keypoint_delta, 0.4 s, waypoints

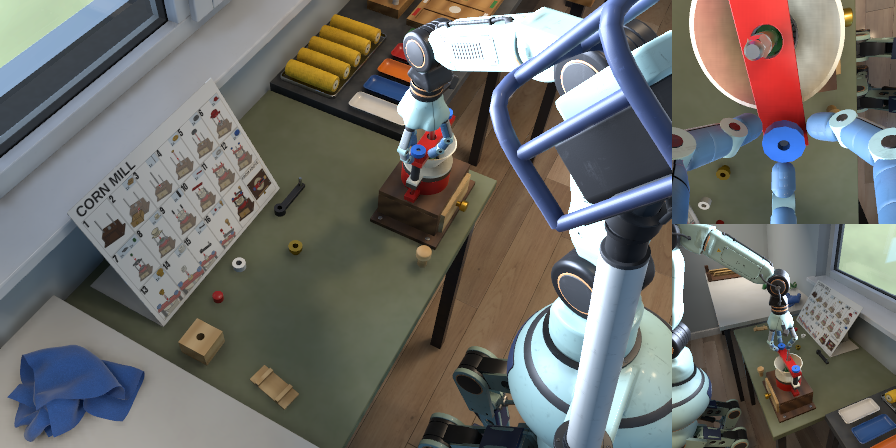R 165 963 956, 1 100 2, 34 2 -94, 37, tips 0 -26 146, 23 13 147, -23 13 147. Base. Camera 1190, 0 78 62, 100 0 0

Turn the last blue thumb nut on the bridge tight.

R501500500499500494499500507t500504498i495497498m505497498
